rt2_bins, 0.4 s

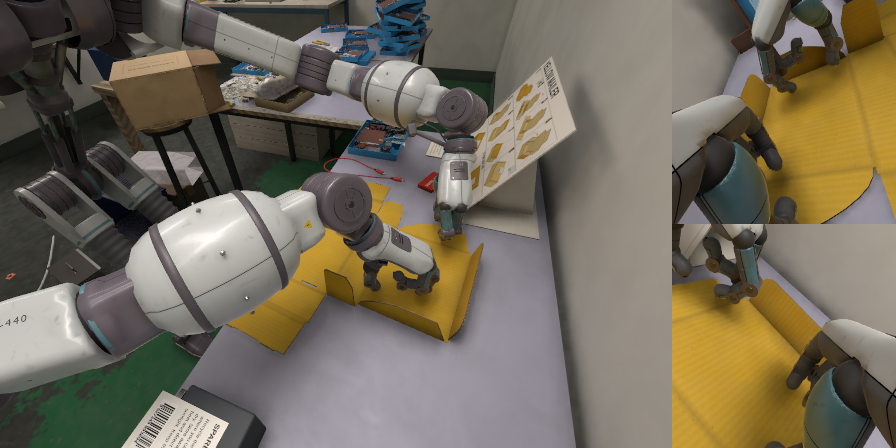R 814 -66 31, -3 -2 -100, 98 22 -3, 41, tips 20 16 148, 21 100 149, 8 54 93. L 872 121 31, 1 -4 -100, -28 96 -4, 19, tips 24 -30 134, 25 -85 135, 9 -54 93. Base. Camera 845 -413 533, -29 66 -70, 93 36 -5

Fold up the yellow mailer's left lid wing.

0 128 128 128 128 128 128 166 128 128 128 128 128 128 128 128 128 145 153 120 116 125 149 220 128 123 126 128 126 129 128 128 129 128 128 128
